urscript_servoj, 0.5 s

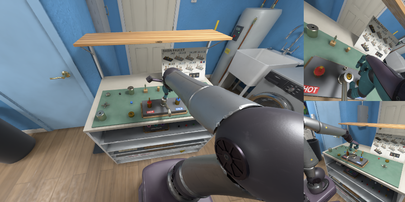R joints 23 -3 24 111 -14 36 25, 489 -3 138, 0 0 -100, 97 -25 0, 29, tips 16 16 107, 16 77 108, 6 44 74, -10 40 66, -21 39 59. Torso joints 553. Base. Head -7 46. Camera 21 143 580, 69 -9 -72, -13 -99 0
servoj([0.4052, -0.0526, 0.4235, 1.9436, -0.2497, 0.6350, 0.4329])
rq_move(177)
set_thumb([0.016, 0.016, 0.107])
set_index([0.016, 0.077, 0.108])
set_middle([0.006, 0.044, 0.074])
set_ring([-0.010, 0.040, 0.066])
set_little([-0.021, 0.039, 0.059])
set_torso([0.553])
set_base([0.000, 0.000, 0.0000])
set_head([-0.1301, 0.8001])

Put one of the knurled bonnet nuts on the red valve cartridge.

servoj([0.4044, -0.0584, 0.4198, 1.9306, -0.2360, 0.6530, 0.4184])
rq_move(173)
set_thumb([0.017, 0.015, 0.111])
set_index([0.016, 0.080, 0.113])
set_middle([0.006, 0.044, 0.078])
